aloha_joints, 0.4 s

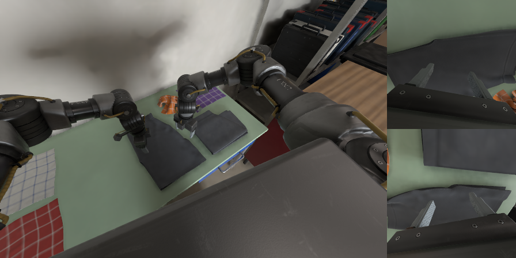R joints 83 20 -108 96 -65 -11 41, 509 -133 898, 6 8 -100, -84 -54 -9, 83. L joints 84 8 -109 87 -71 -9 71, 514 79 899, 6 2 -100, 99 -14 6, 83. Torso joints 833. Base. Head -22 56. Camera 116 -27 1516, 52 -21 -83, -37 -93 0
[1.461, 0.140, -1.901, 1.522, -1.234, -0.156, 1.245, 0.75, 1.447, 0.358, -1.880, 1.676, -1.139, -0.193, 0.720, 0.75, 0.833, 0.000, 0.000, 0.000, -0.383, 0.976]

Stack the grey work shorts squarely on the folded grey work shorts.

[1.424, 0.226, -1.868, 1.580, -1.248, -0.163, 1.441, 0.76, 1.424, 0.228, -1.861, 1.488, -1.202, -0.140, 0.909, 0.76, 0.834, 0.000, 0.000, -0.001, -0.383, 0.976]
